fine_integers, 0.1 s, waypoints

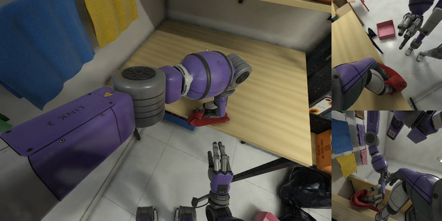R 295 -172 816, 100 -1 0, 0 0 100, 86, tips 15 -4 124, 24 97 125, 6 97 125, -10 40 66. L 443 -142 833, 20 60 -77, 36 69 63, 0, tips 15 -34 126, 22 -51 126, 3 -48 126, -13 -47 122. Base. Head 0 58. Camera 142 0 1333, 53 0 -85, 0 -100 0
29466,-17228,81647,12168,11993,12006,8595,1483,-377,12438,2376,9722,12543,625,9713,12522,-1012,4014,6616,44291,-14181,83296,6386,28276,10320,46,1538,-3425,12561,2236,-5141,12603,300,-4800,12554,-1279,-4687,12183,0,0,0,5,10117

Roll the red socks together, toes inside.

32239,-14450,81447,12174,12128,12061,8537,1499,-303,12429,2366,9669,12535,619,9701,12518,-1011,4038,6668,44175,-13957,83250,6377,28342,10232,0,1731,-5936,11543,1937,-3506,11898,508,-4225,12197,-1275,-4763,12176,-10,9,3,5,10114
